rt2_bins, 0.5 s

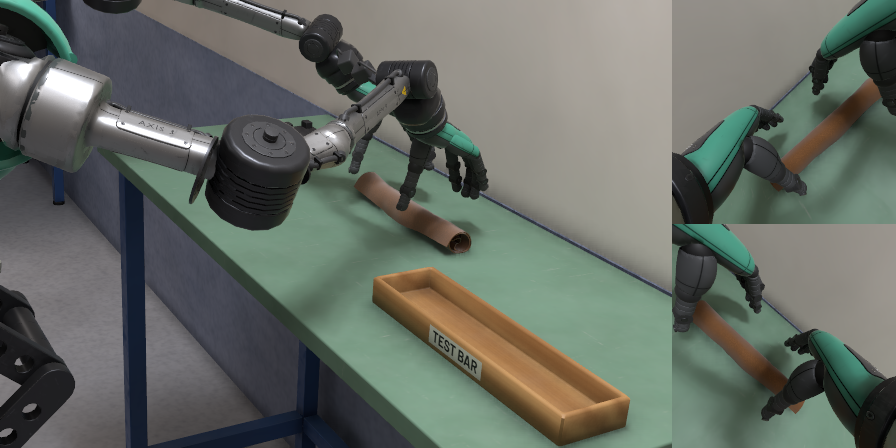R 679 -129 925, 0 12 -99, 98 22 2, 96, tips 15 -13 123, 21 106 124, 4 107 125, -13 107 122, -28 105 102. L 689 3 928, 0 -13 -99, -96 29 -4, 96, tips 15 12 123, 21 -106 124, 4 -107 125, -13 -107 121, -28 -105 102. Base. Camera -148 -1313 1427, 46 81 -36, 88 -48 5

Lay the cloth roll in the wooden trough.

0 126 128 120 128 128 130 39 128 140 129 128 119 129 128 118 128 128 119 128 128 121 132 127 128 120 128 128 128 48 128 116 129 128 140 129 128 137 129 128 138 128 128 135 132 128 128 128
